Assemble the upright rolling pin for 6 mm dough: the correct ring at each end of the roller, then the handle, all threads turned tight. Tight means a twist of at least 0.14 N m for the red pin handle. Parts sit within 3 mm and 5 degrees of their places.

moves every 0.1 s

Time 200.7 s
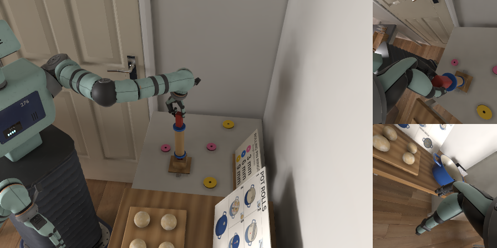C544 R393756384500600500581500442081t513490603i518589604m503590605e322764400 L490737511528594481579466448016t513481605i513442606m505464562e431677473

L501499502500542500500t500498500i500507500
L502498502500552500500t500494499i501508498
L502499502500556499500t500486496i502514495m500500498e489515488
L502499501500557499500t501479494i503519493m501500497
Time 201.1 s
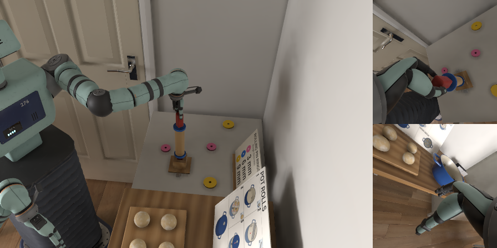C544 R393756384500600500581500442081t513490603i518589604m503590605e322764400 L491737512507594466519466408014t514481605i513444605m505464561e427684468

L502498500500558500500t500480494
L502498500500558500500t500480494i503520493m500500497
L502498499500557500500m500500497
L502498499500557500500
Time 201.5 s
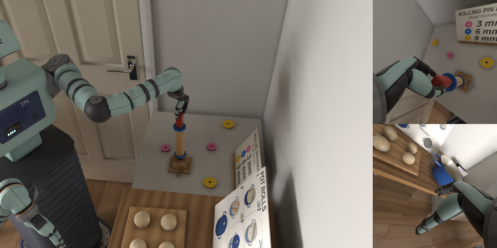C544 R393756384500600500581500442081t513490603i518589604m503590605e322764400 L492737511478594474441466427013t513480604i513444605m505464557e425690466

L501498498499557500500
L500498497499557500500m500500497
L499498497499557500500
L499498498499557500500
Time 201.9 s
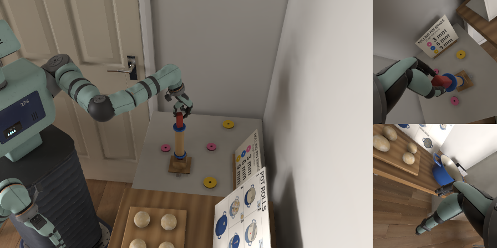C544 R393756384500600500581500442081t513490603i518589604m503590605e322764400 L492737511466594500406466498013t513479604i514444605m505463554e427690468

L498498498500557501500
L497498498500557501500m500499499
L497498497500557501500
L496498498500557501500
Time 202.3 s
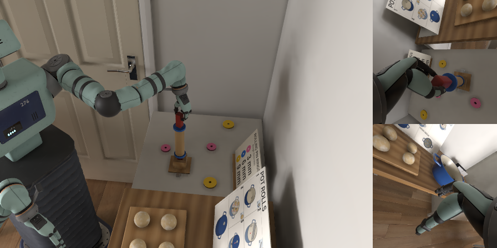C544 R393756384500600500581500442081t513490603i518589604m503590605e322764400 L492737510478594526438466571014t513479604i514444605m505463553e432689472

L495498499499556501500
L495498499499556501500
L495498500500557500500
L495498501501555500500
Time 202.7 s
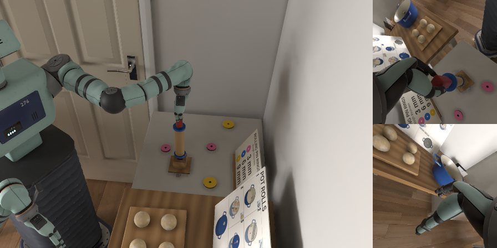C544 R393756384500600500581500442081t513490603i518589604m503590605e322764400 L491737510506594533515466593014t513479604i514444605m505463553e436688476

L496498501501547500500
L496498501500536500500
L497498501500520501500
hold
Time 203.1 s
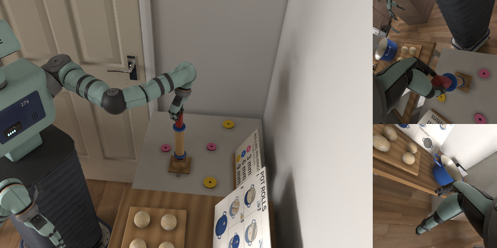C544 R393756384500600500581500442081t513490603i518589604m503590605e322764400 L491737510519594527554467577014t513479604i514444605m505463553e436690477

hold
Lt501486496i501515495
Lt500495499i500505499
L499498500500499499500t500501500i500499500
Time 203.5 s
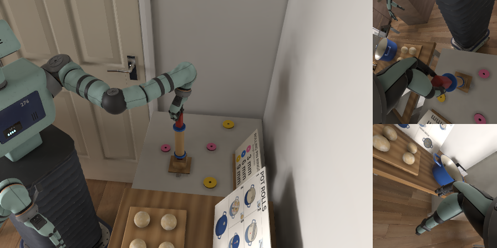C544 R393756384500600500581500442081t513490603i518589604m503590605e322764400 L491737510519594528554467578015t512480604i513443605m505463553e437690477

L499497500500498499500t500501500i501499500
L498494500501495500500t500502500i501498500
L498491499501490500500i501498500
L500490498500475500500t500505500i500494500m500500501
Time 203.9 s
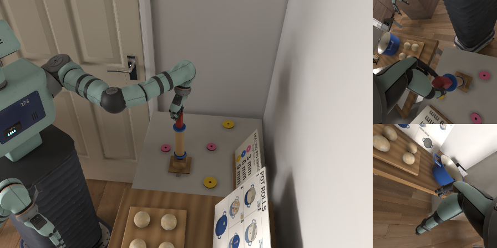C544 R393756384500600500581500442081t513490603i518589604m503590605e322764400 L491735510515594531542466584018t512482604i514440606m505463553e436689477

L502490498500459500500t501510500i500489500m500501505
L503493499500449500500t500512500i499488500m500501506
L503497501500445499500t500509500m500501506
L504498502500443499500m500500505
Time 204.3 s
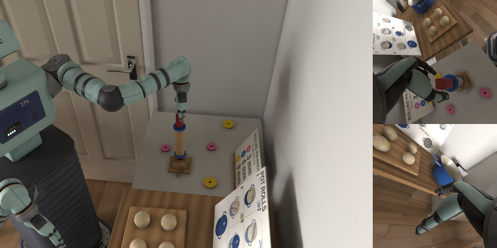C544 R393756384500600500581500442081t513490603i518589604m503590605e322764400 L491733510489594532470466589035t512493604i513428606m505464560e435685476

L503498502500443500500
L502498503500443500500
L502499504500443499500
L501499505500443499500
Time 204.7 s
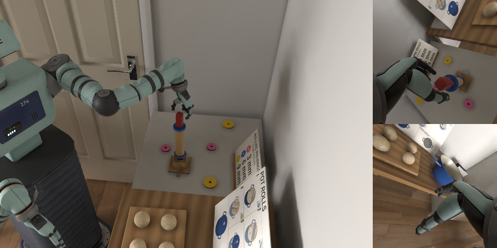C544 R393756384500600500581500442081t513490603i518589604m503590605e322764400 L492733511468594512412466533036t512494604i513428606m505464562e431687472

L500499505500443500500
L499498505500443500500
L497498505501443500500
L496499505501443500500
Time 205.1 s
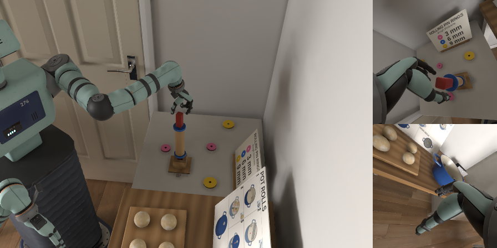C544 R393756384500600500581500442081t513490603i518589604m503590605e322764400 L492733512471594483419466453036t512494604i513428606m505464562e427689468

L496499504500443500500
L495499503500443501500
L495499503501443501500
L495499502501443500500
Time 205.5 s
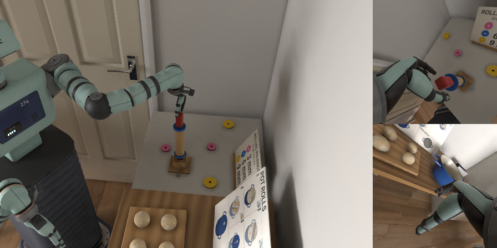C544 R393756384500600500581500442081t513490603i518589604m503590605e322764400 L491733512494594466484466407036t512494604i513428606m505464562e426687467

L494498500500442500500t500496500i500501500
L494498499500442500500t500494500i500503500
L495499499500443500500
L496503498500447500500t500495500i500504500
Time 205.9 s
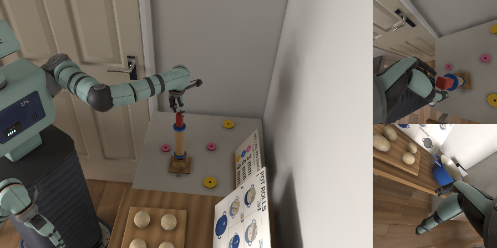C544 R393756384500600500581500442081t513490603i518589604m503590605e322764400 L490733512522594474561466429030t513489605i513430606m505464562e428680470

L497506498500453500500t500496500i500504500
L498507498500469500500i500504500
L499506499500484501500t500497500i500505500
L500503500500493500500t500496500i500505500
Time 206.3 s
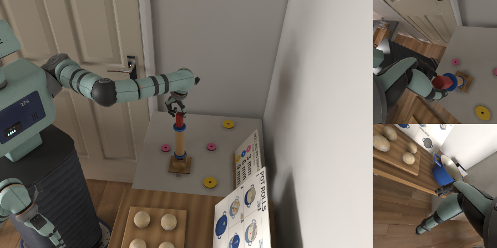C544 R393756384500600500581500442081t513490603i518589604m503590605e322764400 L490737511530594485585466458024t513486605i513435606m505464562e431677474

Lt500496500i500506500
Lt500496500i500506500
L498499501500503500500t500496500i500506500
L499499502500515500500t500496500i500507500e498503497
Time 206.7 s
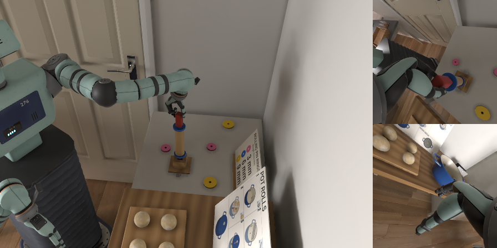C544 R393756384500600500581500442081t513490603i518589604m503590605e322764400 L490737511530594484583466455017t513482605i513442606m505464562e431678474

L500499502500529500500t500496500i500507500
L501498502500543500500t500495499i501506498
L502498502500553500500t501484495i503516494m500500498
L502499502500557500500t502473491i505526489m500500497
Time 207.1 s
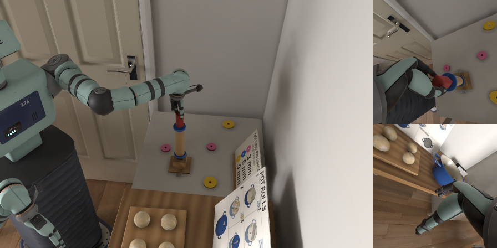C544 R393756384500600500581500442081t513490603i518589604m503590605e322764400 L491737512512594468535466413014t514480604i513444605m505463561e428684469

L502499501500558500500t502471489i505528487
L502498500500558500500i505528487m500500497
L502498500499557499500m500500497e495508496
L502498499499557500500
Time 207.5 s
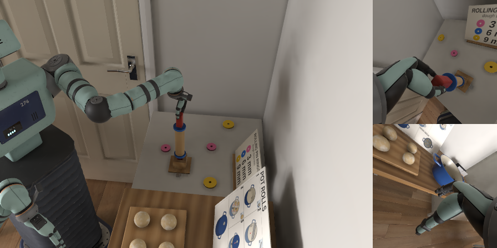C544 R393756384500600500581500442081t513490603i518589604m503590605e322764400 L491737512484594470455466417013t514479604i514445605m506463557e425690466

L502498498500558500500m500500497
L501498498499558500500
L500498497499558500500
L499498497499557500500m500500498
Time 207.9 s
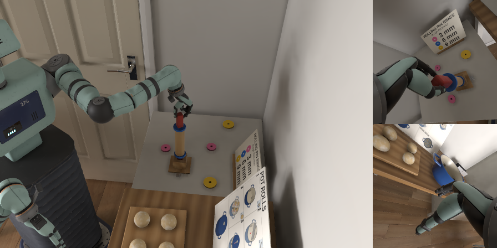C544 R393756384500600500581500442081t513490603i518589604m503590605e322763400 L492737511467594494407467483013t514479604i514445605m506463555e427691467

L498498497499557501500
L498498497500558501500
L497498498500558501500m500499499
L496498498499558501500
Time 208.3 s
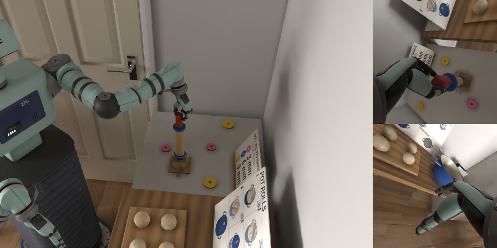C544 R393756384500600500581500442081t513490603i518589604m503590605e322764400 L492737510475594522428466561013t514479604i514445605m506463553e431690471

L495498498500556501500
L496498499500548501500
L496498500500538501500
L497498500500525501500
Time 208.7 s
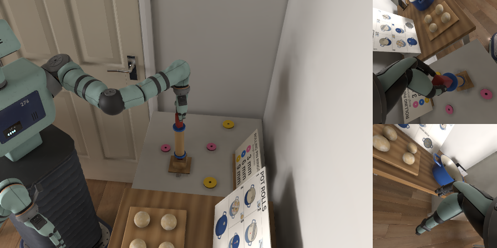C544 R393756384500600500581500442081t513490603i518589604m503590605e322764400 L492737510494594533481467592013t517479604i513445605m506462553e435689475

L497498500501515501500
L497498501501510501500t496472489
L497498501500509501500
L497498500500510501500
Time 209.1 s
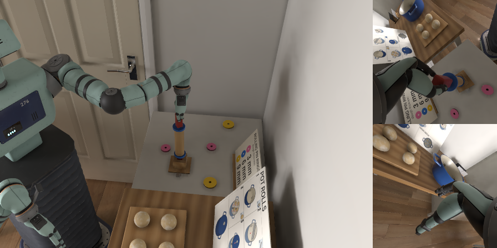C544 R393756384500600500581500442081t513490603i518589604m503590605e322764400 L491737510499594533496467594013t518479604i513445605m506462553e435689476

L497498500501510500500
L497498501501511500500
L497498501501511501500t494472489i505529487
L498498500501510501500
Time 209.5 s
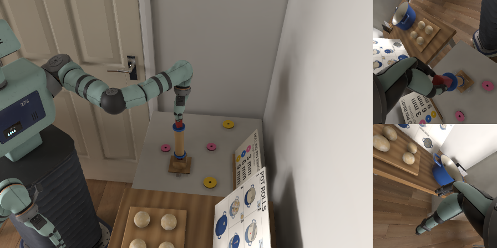C544 R393756384500600500581500442081t513490603i518589604m503590605e322764400 L491737510504594533510466594013t519479604i512445605m506462553e436689477

L498498500501510500500
L497498501500511500500t492473489
L497498501500510501500
L498498501501506501500
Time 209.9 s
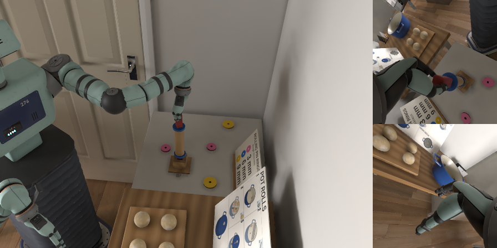C544 R393756384500600500581500442081t513490603i518589604m503590605e322764400 L491737510508594532522467592013t520478604i512444605m506462553e436689477

hold
Lt489473489
hold
Lt494479493i504523491
L498499500500501500500t496493498i501508498
L499499500500500500500t500501500i500499500
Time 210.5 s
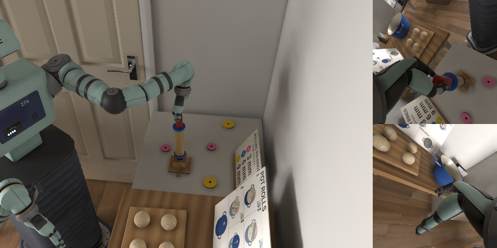C544 R393756384500600500581500442081t513490603i518589604m503590605e322764400 L491737510509594531522467592014t521479604i512444605m506462553e436689477

Lt499501500
Lt499502500i500498500
Lt499502500i500498500
L499496500t498505500i500495500m500500501
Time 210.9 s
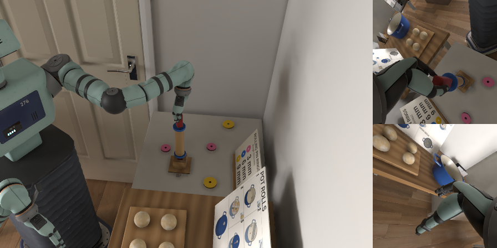C544 R393756384500600500581500442081t513490603i518589604m503590605e322764400 L491737510509594532522467592018t521482604i512440605m506462553e436690477

L499486501t495511500i501489500m500501505
L499475501t494513500i501487500m500500505
L499468500t494509500m500500505
L499463500i500495500m500500505
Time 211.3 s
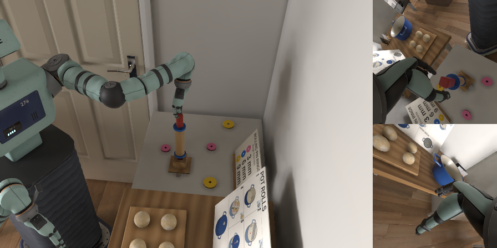C544 R393756384500600500581500442081t513490603i518589604m503590605e322764400 L491726510509594532523467592036t515494604i513428605m506463558e436683478

L499456500i500499500
L498454501t499500500
L498462501
L499474501m500500501
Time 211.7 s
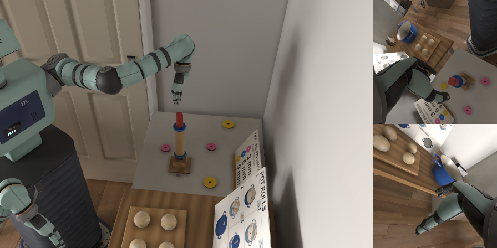C544 R393756384500600500581500442081t513490603i518589604m503590605e322763400 L491709510509594532523467592036t513494604i513427605m506463562e435670480

L499486500t499500500
hold
hold
hold
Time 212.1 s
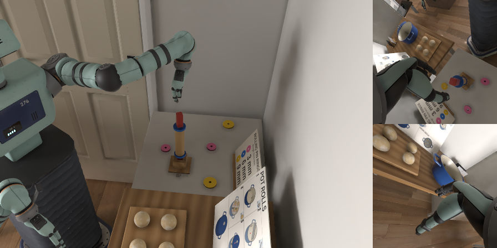C544 R393756384500600500581500442081t513490603i518589604m503590605e322763400 L491707510509594532523467592036t513494604i513427605m506463562e435668481

L499498501
hold
hold
hold
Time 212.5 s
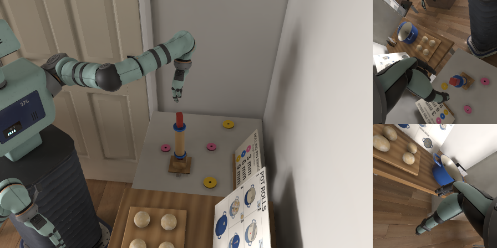C544 R393756384500600500581500442081t513490603i518589604m503590605e322763400 L491707510509594532523467592036t513494604i513427605m506463562e435668481

hold
hold
hold
hold
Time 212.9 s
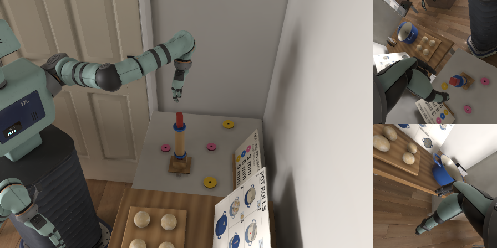C544 R393756384500600500581500442081t513490603i518589604m503590605e322764400 L491707510509594532523467592036t513494604i513427605m506463562e435668481

done
